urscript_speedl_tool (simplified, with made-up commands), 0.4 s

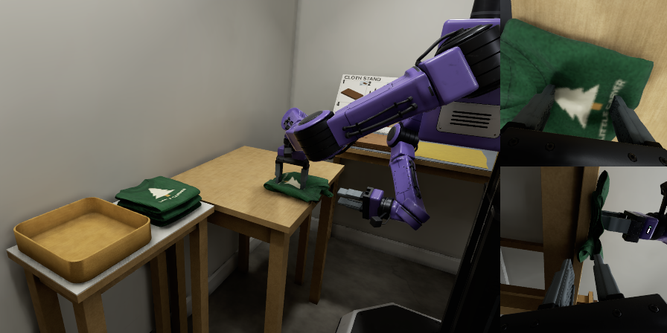R 320 431 921, -81 4 58, -22 -94 -24, 30. L 153 406 974, 0 100 0, -86 0 50, 80. Base. Camera 1149, 1 34 94, 100 -4 0

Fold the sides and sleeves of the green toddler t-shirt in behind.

right: speedl(in_tool([-0.005, -0.004, 0.039, 0.02, -0.01, 0.26]), a=5)
right: rq_move(174)
left: speedl(in_tool([0.000, 0.000, 0.000, 0.00, 0.00, 0.00]), a=5)
left: rq_move(38)
set_base([0.000, 0.000, 0.000])
